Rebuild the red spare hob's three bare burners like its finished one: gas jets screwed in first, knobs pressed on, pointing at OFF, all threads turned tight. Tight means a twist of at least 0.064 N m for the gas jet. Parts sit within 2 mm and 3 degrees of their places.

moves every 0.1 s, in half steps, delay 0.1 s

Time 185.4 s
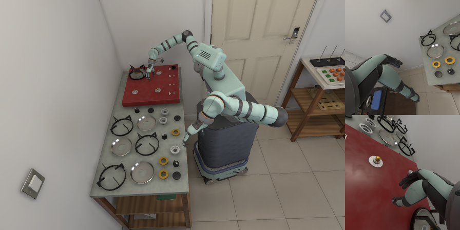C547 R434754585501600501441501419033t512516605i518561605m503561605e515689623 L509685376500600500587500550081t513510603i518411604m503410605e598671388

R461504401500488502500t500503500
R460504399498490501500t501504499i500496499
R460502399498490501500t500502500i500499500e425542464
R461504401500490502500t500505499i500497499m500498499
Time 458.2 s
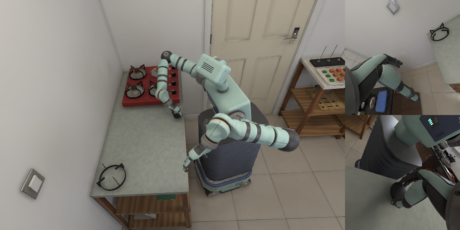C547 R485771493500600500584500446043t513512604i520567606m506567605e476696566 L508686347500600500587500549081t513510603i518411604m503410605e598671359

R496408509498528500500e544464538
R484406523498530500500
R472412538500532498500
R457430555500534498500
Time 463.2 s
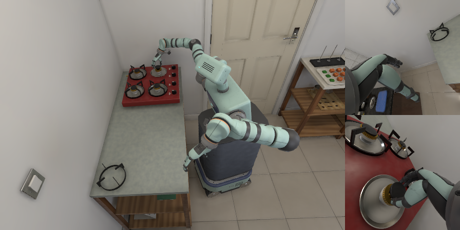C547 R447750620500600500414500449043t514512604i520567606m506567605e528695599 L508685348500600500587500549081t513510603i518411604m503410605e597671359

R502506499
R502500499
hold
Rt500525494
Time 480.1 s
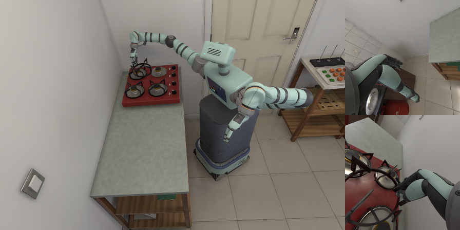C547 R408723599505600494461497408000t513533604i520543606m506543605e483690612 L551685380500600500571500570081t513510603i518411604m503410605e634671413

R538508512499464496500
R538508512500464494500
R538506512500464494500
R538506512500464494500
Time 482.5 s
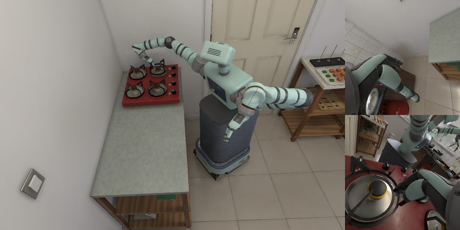C547 R438743611519598510573493432000t513533604i520543606m506543605e481691610 L551685380500600500571500570081t513510603i518411604m503410605e634671413

hold
hold
hold
R506494500
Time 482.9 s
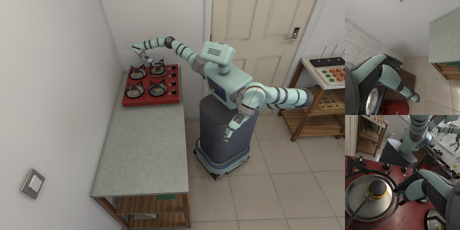C547 R438743611518598511573494432000t512533603i520542605m506543605e481691610 L551685380500600500571500570081t513510603i518411604m503410605e634671413

hold
hold
hold
hold
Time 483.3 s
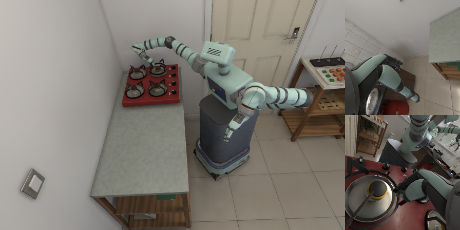C547 R438743611518598511573494432000t512533603i520542605m506543605e482691611 L551685380500600500571500570081t513510603i518411604m503410605e634671413

hold
hold
R504500501500504498500
R502504500499508498500
R502508500495512497500
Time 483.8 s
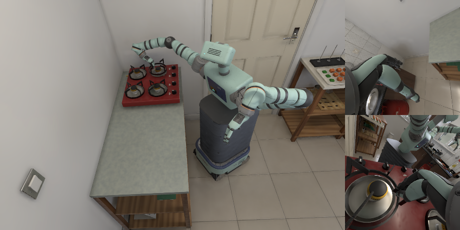C547 R438744611519598510572493431000t512533603i520542605m506543605e482692611 L551685379500600500571500570081t513510603i518411604m503410605e634671413

R502510500493514496500
R502518499495512497500
R502522499499508498500
R504520499
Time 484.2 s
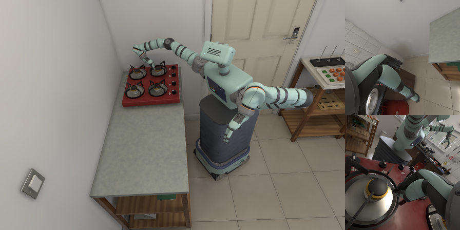C547 R438748611523597503565488425000t512533603i520542605m506543605e480694610 L551685380500600500571500570081t513510603i518411604m503410605e634671413

R504514499
R502504499t508540471m497479485
R502498499
hold
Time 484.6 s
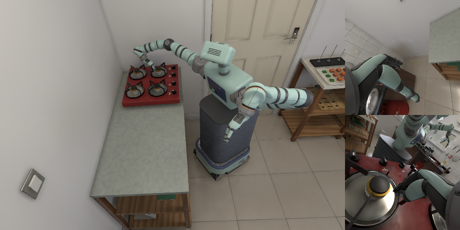C547 R438751611523597503564488424000t512533603i520542605m506543605e479695610 L552685379500600500571500570081t513510603i518411604m503410605e634671413

R502498500500500500500
hold
hold
R502498500502504500500
R502498500502508500500
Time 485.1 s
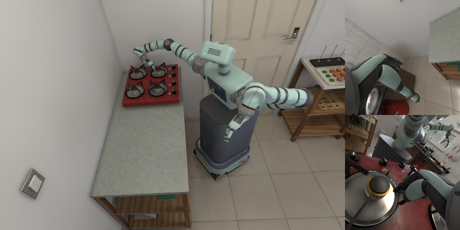C547 R438751611523597503564487424000t512533603i520542605m506543605e479695610 L551685379500600500571500570081t513510603i518411604m503410605e634671413

R502498500500506500500
hold
hold
hold
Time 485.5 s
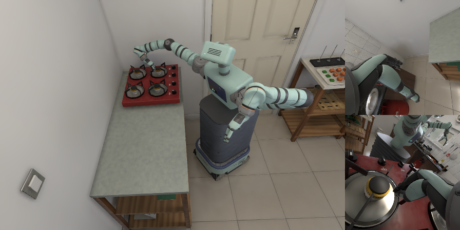C547 R438751611522597502561488422000t512533603i520542605m506544605e480695610 L552685379500600500571500570081t513510603i518411604m503410605e634671413

hold
hold
hold
R502496500
hold
hold
Rt509540472m497478485
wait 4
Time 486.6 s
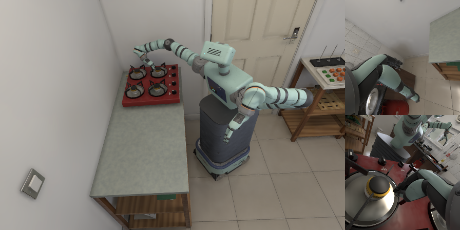C547 R438751611522597502561488422000t512533604i520542605m506543605e480695610 L551685379500600500571500570081t513510603i518411604m503410605e634671413

Rt506531483i494481490m498484490
R502498499t502510497i498494498m499495498
Rt500499500i500501500m500501500
Ri500501500m500501500
R502500500t500499499i500502499m500502499
Rt500499499i500502499m500502499
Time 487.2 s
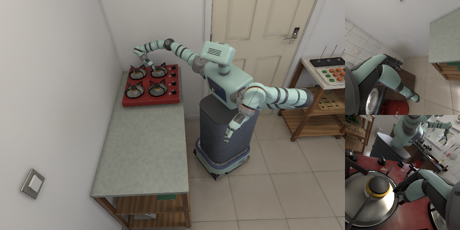C547 R438751611522597502561488422002t512530604i520544606m505545606e480695610 L551685379500600500571500570081t513510603i518411604m503410605e634671413

Rt500495500i500508500m500507500
Rt500490500i500512500m500510500
Rt501493501i500509500m500508500
Rt501497501m500504500
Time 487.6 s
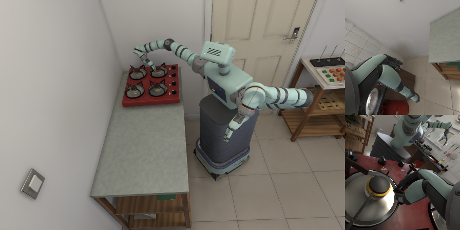C547 R438751611523597502561488422017t512524604i520553605m505554605e480695610 L551685379500600500571500570081t513510603i518411604m503410605e634671413

hold
Rt500501500
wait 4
R502484499
R502470499t500497500i500503500m500503500
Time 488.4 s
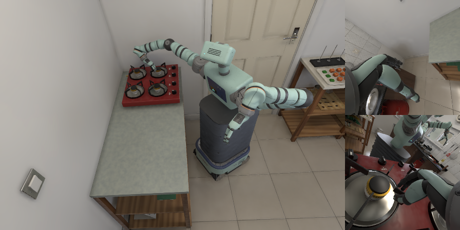C547 R438751611523597502561488422020t513523604i520556605m505556605e480695610 L551685379500600500571500570081t513510603i518411604m503410605e634671413

R504454499t500491500i500509500m500509500
R504444499t500486500i500514500m500514500
R502448499t500483500i500517500m500516500
R502464499t500482500i500517500m500517500
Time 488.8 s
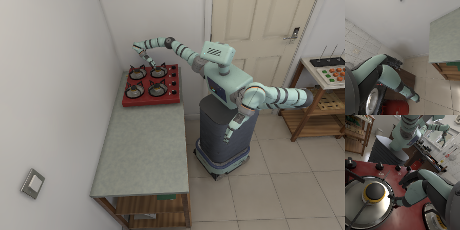C547 R438741611522597502561488422041t513513605i520567605m506567605e481693611 L551685379500600500571500570081t513510603i518411604m503410605e634671413

R504482499t500482500i500517500m500517500
Rt500485499m500515500
Ri500508499
hold
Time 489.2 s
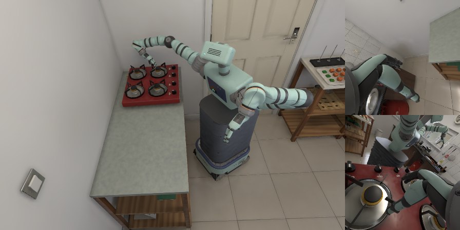C547 R438738611522597502561488422081t513492604i520587605m506587606e481690609 L551685379500600500571500570081t513510603i518411604m503410605e634671413

hold
hold
hold
hold
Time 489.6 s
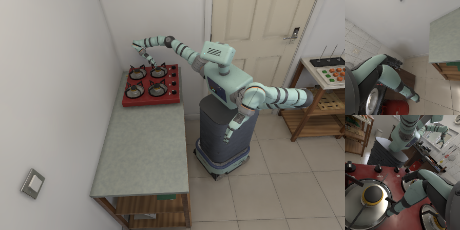C547 R438738611522597502561488422081t513490603i520588605m506589605e481690609 L551685379500600500571500570081t513510603i518411604m503410605e634671413

hold
hold
hold
hold
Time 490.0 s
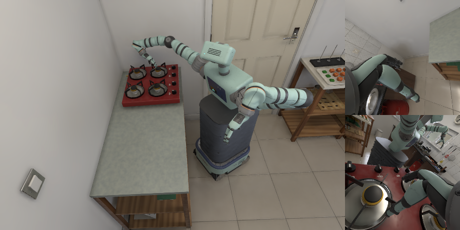C547 R438738611522597502561488422081t513490603i520588605m506589605e481690609 L551685379500600500571500570081t513510603i518411604m503410605e634671413

done
